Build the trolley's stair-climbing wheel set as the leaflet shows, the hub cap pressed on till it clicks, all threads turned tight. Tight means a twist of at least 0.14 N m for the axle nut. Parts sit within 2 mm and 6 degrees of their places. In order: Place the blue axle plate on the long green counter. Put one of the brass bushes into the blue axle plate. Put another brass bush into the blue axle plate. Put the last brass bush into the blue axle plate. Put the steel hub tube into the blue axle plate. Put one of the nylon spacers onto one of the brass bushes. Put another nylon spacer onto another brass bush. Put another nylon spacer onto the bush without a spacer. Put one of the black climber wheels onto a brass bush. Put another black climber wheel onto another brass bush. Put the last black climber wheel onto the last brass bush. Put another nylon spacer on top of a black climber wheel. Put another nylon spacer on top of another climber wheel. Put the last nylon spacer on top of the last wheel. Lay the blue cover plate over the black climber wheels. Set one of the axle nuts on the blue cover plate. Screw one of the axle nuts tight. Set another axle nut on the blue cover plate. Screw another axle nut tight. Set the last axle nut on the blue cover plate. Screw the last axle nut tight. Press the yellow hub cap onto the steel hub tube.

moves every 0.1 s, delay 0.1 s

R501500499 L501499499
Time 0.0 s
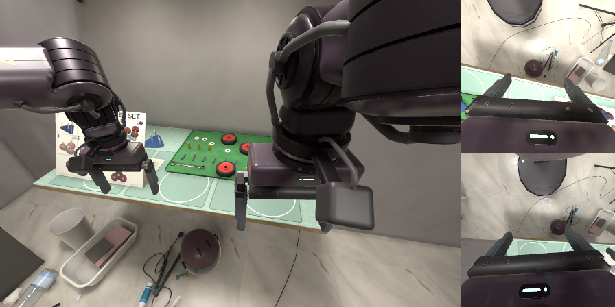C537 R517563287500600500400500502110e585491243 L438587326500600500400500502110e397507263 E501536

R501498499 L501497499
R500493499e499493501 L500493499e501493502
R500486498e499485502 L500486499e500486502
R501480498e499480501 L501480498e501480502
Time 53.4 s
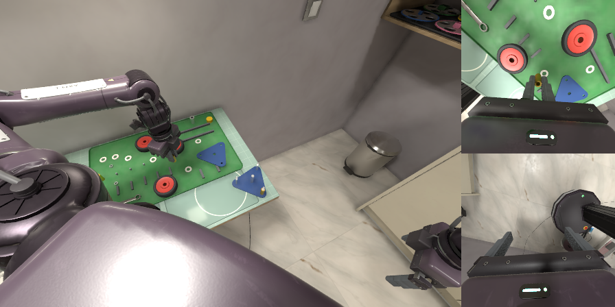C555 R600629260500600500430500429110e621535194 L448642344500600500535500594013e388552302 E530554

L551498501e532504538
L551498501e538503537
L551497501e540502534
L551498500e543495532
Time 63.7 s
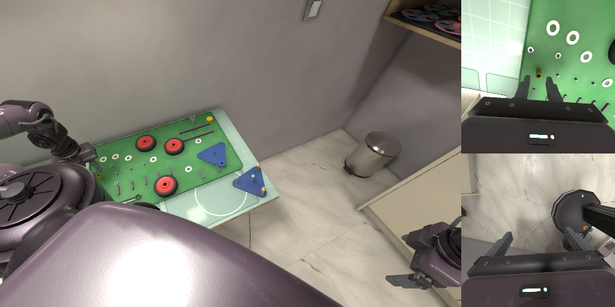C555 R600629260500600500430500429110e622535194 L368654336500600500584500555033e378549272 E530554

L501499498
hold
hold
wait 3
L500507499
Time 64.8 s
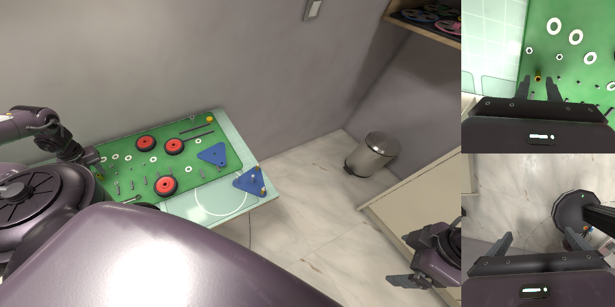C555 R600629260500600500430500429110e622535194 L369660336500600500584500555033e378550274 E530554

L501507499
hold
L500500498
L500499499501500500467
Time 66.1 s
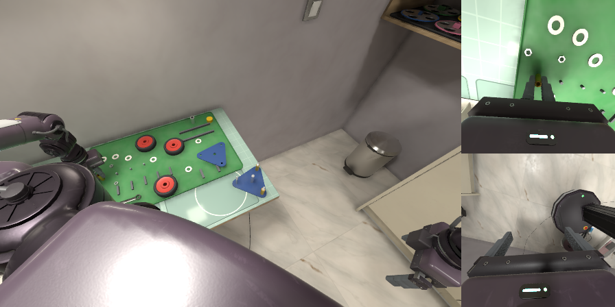C555 R600629260500600500430500429110e622535194 L369663336500600500584500555013e378551276 E530554

Re500498501 L507461498e498497484
L517457500e499496486
L531467501e500493494
L544481502e501489503
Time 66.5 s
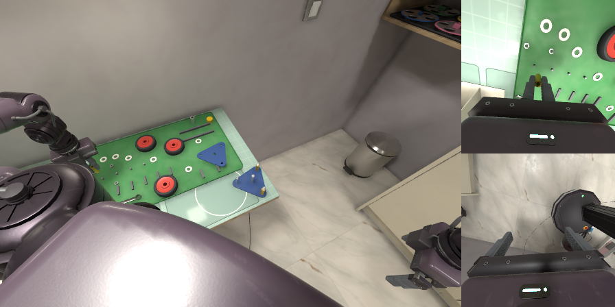C555 R600629260500600500430500429110e622535195 L374646337500600501583500555013e377549269 E530554

L551491503e502490511
L553497503e502495514
L553499502
L552498502
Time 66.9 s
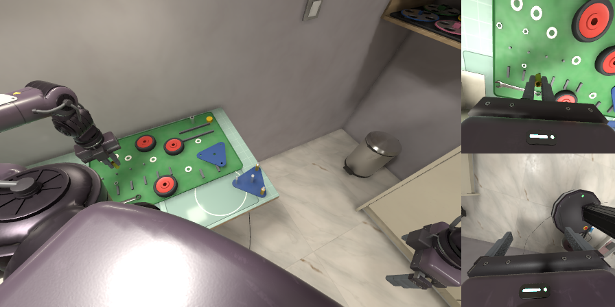C555 R600629260500600500430500429110e622535194 L396643338500600500584500555013e378545271 E530554

L553498502
L553498502
L553498503
L552498503
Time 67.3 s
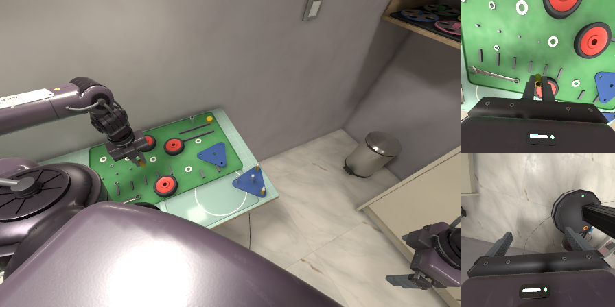C555 R600629260500600500430500429110e622535194 L419643339500600501584500555013e379547281 E530554

L552498501
L552498500
L552498499
L552498498
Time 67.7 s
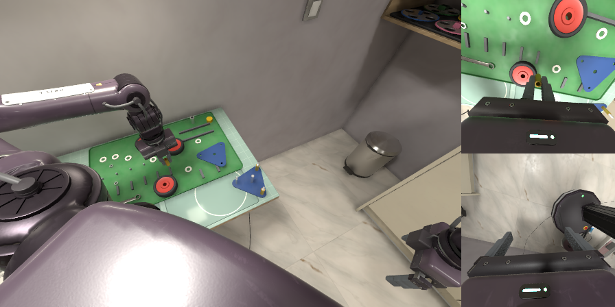C555 R600629260500600500430500429110e621535194 L443642340500600501584500555013e385551296 E530554

L552498496
L552498494e532506539
L552498492
L552497492500500499500e540502535
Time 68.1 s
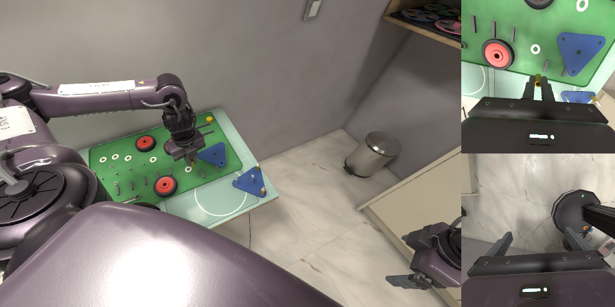C555 R600629260500600500430500429110e621535194 L466642338500600501584500555013e397555313 E530554

L551498489e544496533
L551497489e547487531
Re500498502 L550498488e552483527
L548499489e552481522
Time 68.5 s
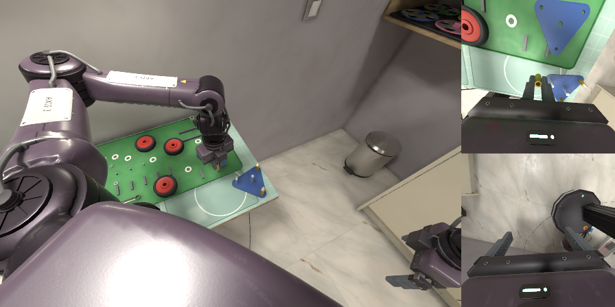C555 R600629260500600500430500429110e621535194 L489641334500600500584500555013e416553328 E530554

Re500500502 L538505492e544491516
L525511494
L511513496
L503512499
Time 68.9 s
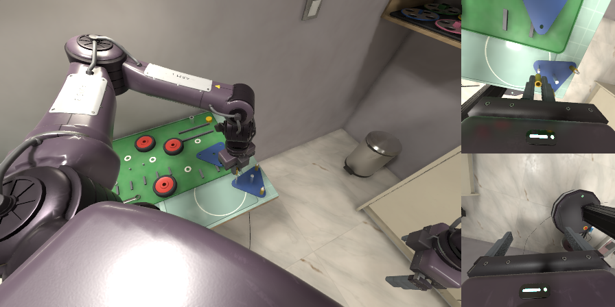C555 R600629260499600500430500429110e620535194 L504644331500600500584500555013e434549334 E530554

L498512500
L498509500500500500500
L499505499
hold
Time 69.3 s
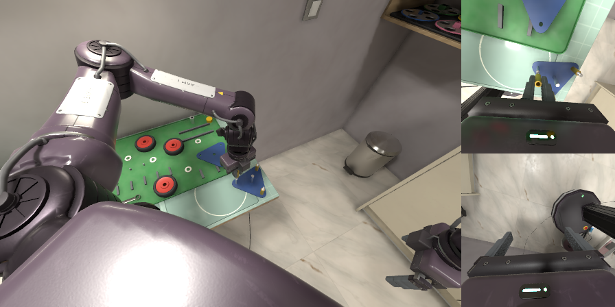C555 R600629260499600500430500429110e621535194 L504649331500600500583500555013e436551335 E530554

hold
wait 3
L498499500
hold
hold
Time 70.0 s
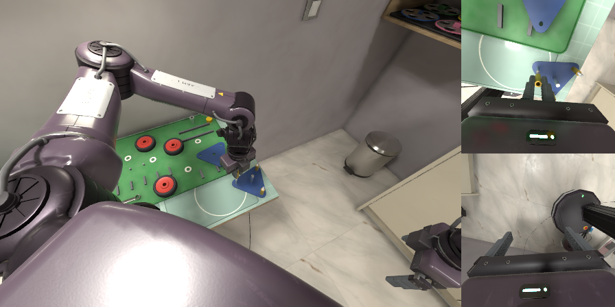C555 R600629260499600500430500429110e621535194 L504649331500600500583500555013e436552335 E530554

L499500500
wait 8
L499501499
L499503499
L499504500
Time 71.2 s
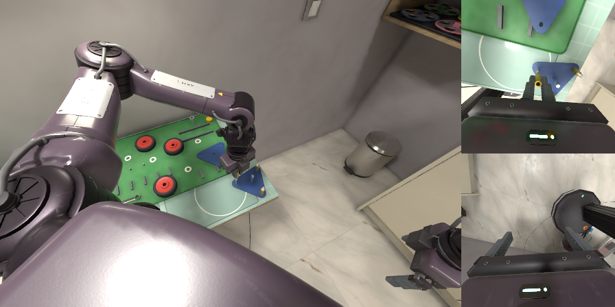C555 R600629260499600500430500429110e621535194 L504649331500600500583500555013e436552335 E530554

L499504500
L499504499
L499504499
L499503499
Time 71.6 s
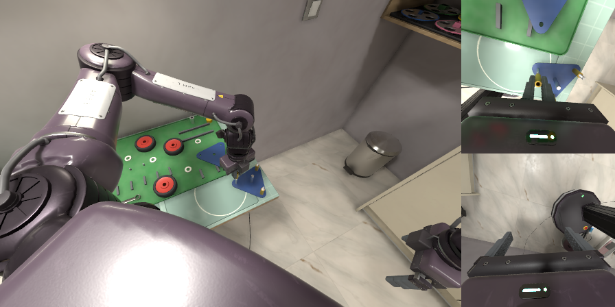C555 R600629260499600500430500429110e621535194 L504652331500600500583500555013e436553335 E530554

hold
hold
hold
L499504499
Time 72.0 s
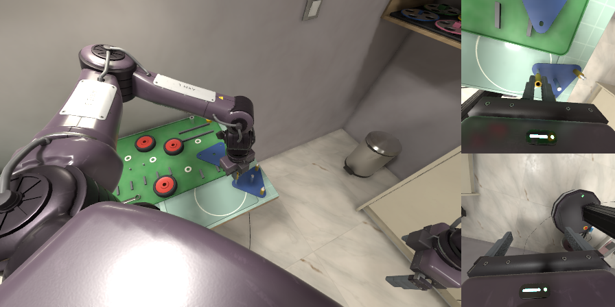C555 R600629260499600500430500429110e621535194 L504652331500600500583500555013e436553335 E530554

L499509499
L499511500
L499511500
L499512499
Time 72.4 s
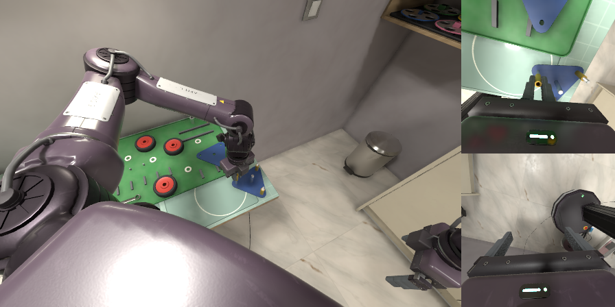C555 R600629260499600500430500429110e621535194 L504656331500600500584500555013e437555335 E530554

L499510499
L499510500
L499510500
L499508499
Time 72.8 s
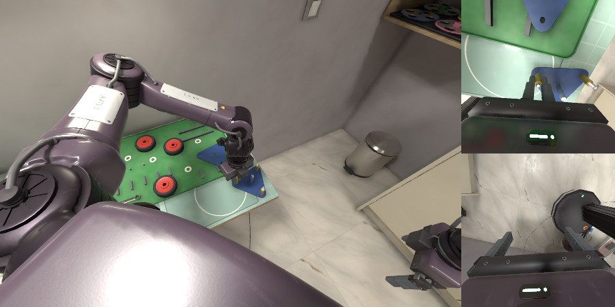C555 R600629260499600500430500429110e621535194 L504662331500600500583500555013e438558335 E530554

L500506499
L500503499
hold
L499500499
hold
L499500499500500500517
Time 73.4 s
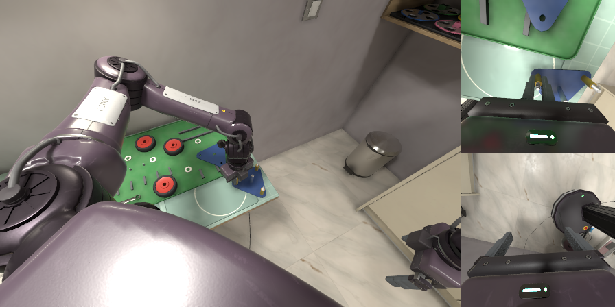C555 R600629260499600500430500429110e621535194 L504664331500600500583500555013e439559335 E530554

hold
hold
hold
hold
hold
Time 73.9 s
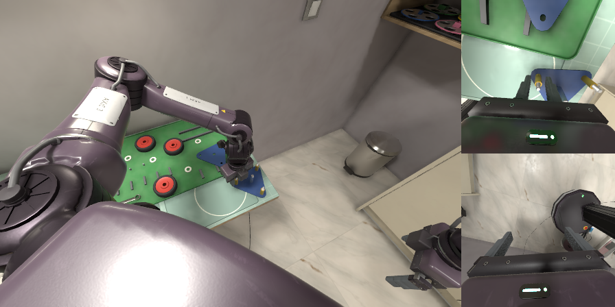C555 R600629260499600500430500429110e621535194 L504664331500600500584500555030e439559335 E530554

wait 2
L499485500e500489501
L498471501500499500500
L494462508500494500500
L487461517500487500510
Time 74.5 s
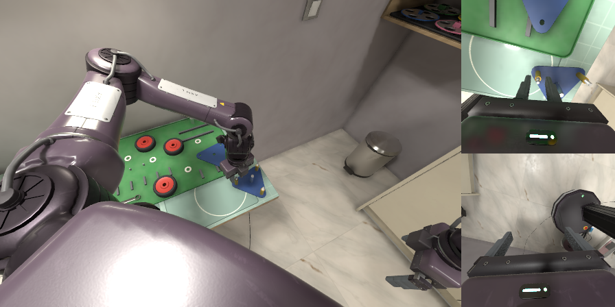C555 R600629260499600500430500429110e621535194 L503656332500600500582500557030e437555335 E530554

L479473529501478500500
L473488538502470500500
L472497541503466499500
L473501540505466499500
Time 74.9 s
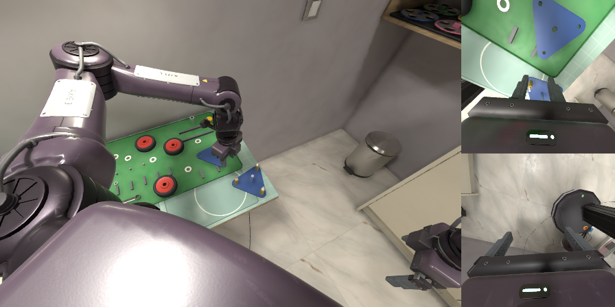C555 R600629260499600500430500429110e621535194 L494646346500600503556498583040e427551333 E530554

L474501538505465498500e486501495
L475501535505465497500e488501495
L477501534506466497500e491502496
L477501533505466497500e491503496
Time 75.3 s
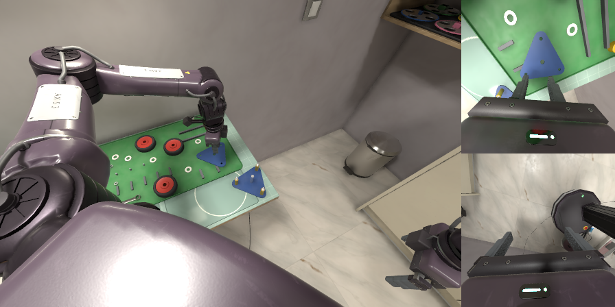C555 R600629260499600500430500429110e621535194 L483647363500599510505490599040e420552329 E530554

L478500533505466495500e492503496
L478500533505466495500e494503497
L477500533505466494500e497505498
L477500533506466493500e495504497
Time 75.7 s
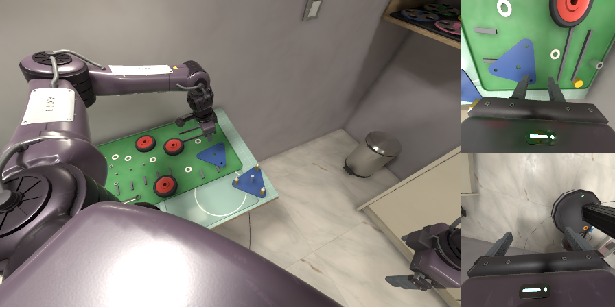C555 R600629260499600500430500429110e621535194 L473647378500598517453485587040e416553327 E530554

L477500534506466493500e498502499
L476500535505466492500
L475500537505467492500
L474501538505467491500
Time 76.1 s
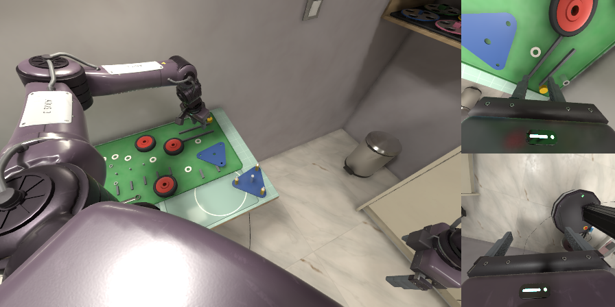C555 R600629260499600500430500429110e621535194 L463648394500597525414488549040e414554326 E530554

L475503538504470491500
L476507534502474492500
L482512524501481495500
L490513514501489497500
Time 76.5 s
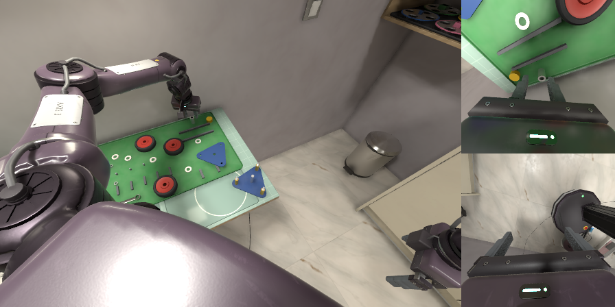C555 R600629260500600500430500429110e621535193 L452650411500596529400498507040e418558328 E530554

L496508505
L499501500501499500500
hold
L500499498500500500500
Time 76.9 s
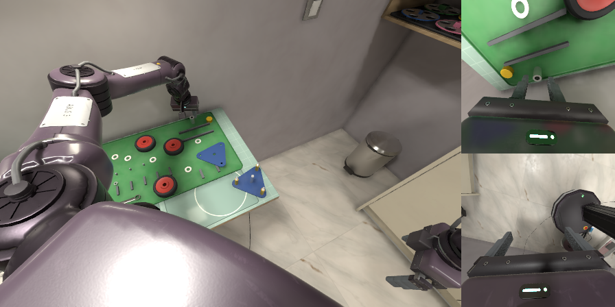C555 R600629260500600500430500429110e621535193 L450654413500595530400500500040e421560329 E530554

hold
hold
hold
hold
L501498498
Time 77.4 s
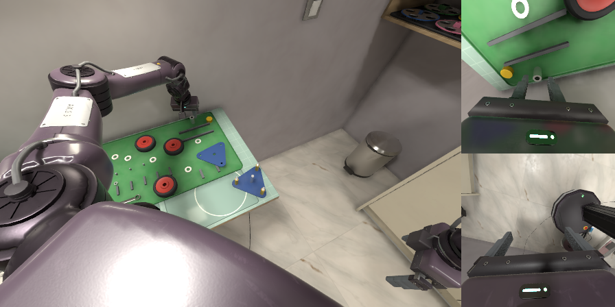C555 R600629260500600500430500429110e621535193 L450654413500596529400500500040e421560329 E530554

L501498497
hold
hold
L500499499
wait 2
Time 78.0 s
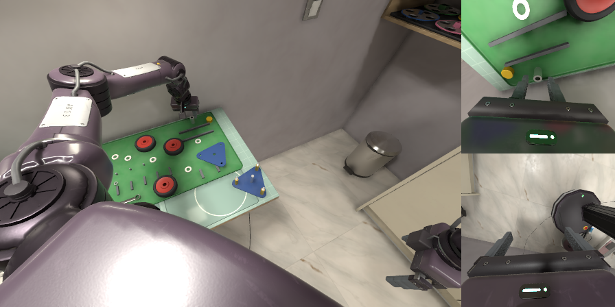C555 R600629260500600500430500429110e621535193 L450654413500596530400500500040e421560329 E530554

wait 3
L501507504
L501514509
L501517508
L501516506
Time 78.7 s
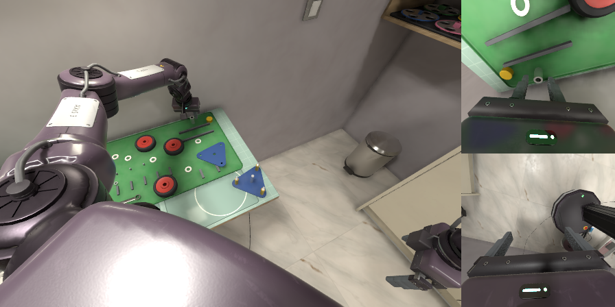C555 R600629260500600500430500429110e621535194 L451657415500596529400500500040e425562331 E530554

L500513503
L500508501
L499503500
hold
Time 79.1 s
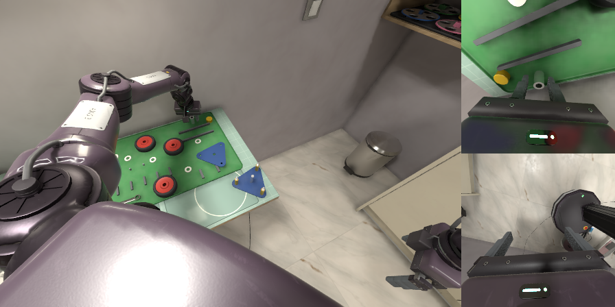C555 R600629260500600500430500429110e621535193 L451663417500596529400500500040e430566331 E530554

hold
hold
L500499498500500500475
hold
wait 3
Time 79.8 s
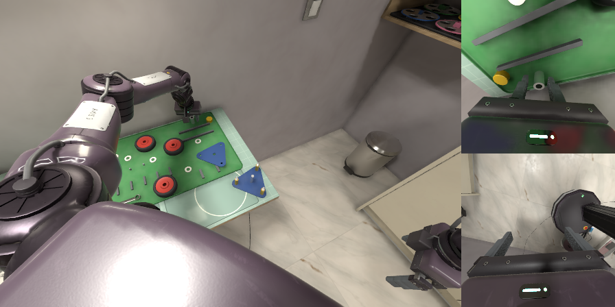C555 R600629260500600500430500429110e621535193 L451664417500596529400500500040e430566332 E530554

hold
hold
hold
L500498499500500500492
hold
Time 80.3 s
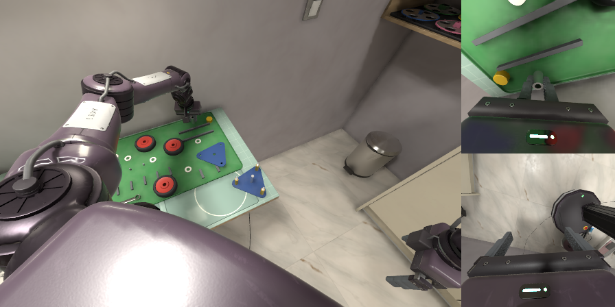C555 R600629260500600500430500429110e621535193 L451664418500596529400500500021e430566332 E530554

hold
hold
L495491494
L489484489
L481488484e474489491
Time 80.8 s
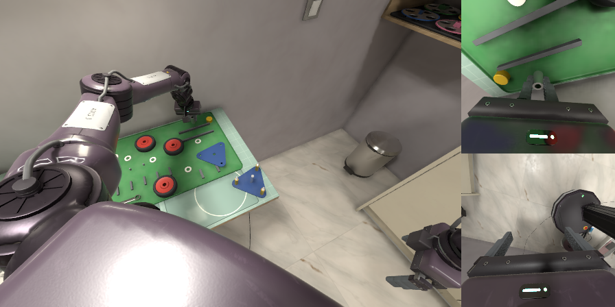C555 R600629260499600500430500429110e621535193 L450662417500596529400500500021e428565331 E530554

L477495480e474491490
L475499479
L476499479
L476499479
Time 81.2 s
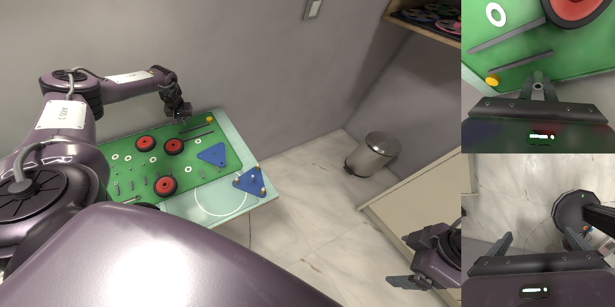C555 R600629260500600500430500429110e621535193 L441660409500596529400500500021e415561326 E530554

L476499479
L477502480
L481505483
L489508489
